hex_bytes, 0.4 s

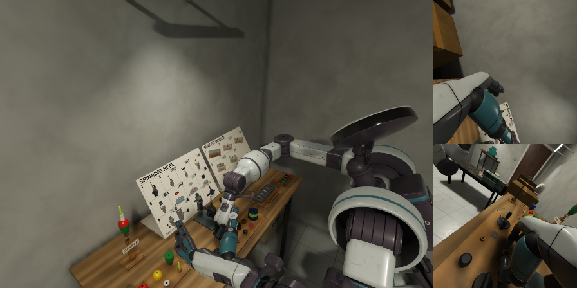R 15 811 771, -3 100 -4, -57 -5 -82, 12, tips 24 36 133, 26 82 135, 9 55 93. L -33 408 436, -14 -12 98, 97 -24 11, 119, tips 21 14 152, 30 -130 154, 6 -130 154. Base. Camera 817, -1 41 91, 100 3 0

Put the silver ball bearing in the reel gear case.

800800800800800800F2280181980180B7BD801800800800800800800800800800000800800800800800800800800800800800800
